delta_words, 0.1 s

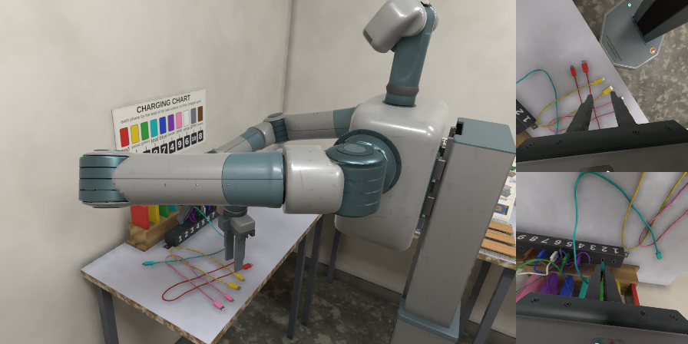R -222 646 1024, -42 88 24, -50 0 -86, 7. L -33 649 809, 0 100 1, 56 1 -83, 42. Base. Camera 733, 2 41 91, 100 -6 0

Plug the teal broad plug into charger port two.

R right 0 close 6 L right 2 down 11 near 1 ccw 1 B500500500
